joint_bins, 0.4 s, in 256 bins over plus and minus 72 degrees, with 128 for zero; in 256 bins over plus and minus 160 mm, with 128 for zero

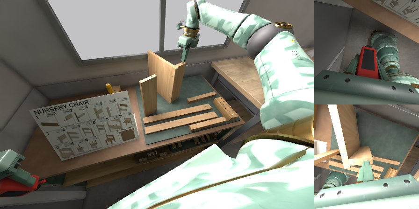R joints 105 51 -93 63 -124 114 -44, 568 -429 338, 6 1 -100, 31 -95 1, 0. L joints 56 69 -53 124 -140 138 0, 315 324 237, -29 0 -96, -1 -100 0, 42. Torso joints 366. Base. Head -27 50. Camera 121 -32 628, 57 -29 -77, -45 -89 0

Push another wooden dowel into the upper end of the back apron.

131 128 127 128 128 130 127 1 128 128 128 129 128 128 128 74 128 128 128 128 128 128
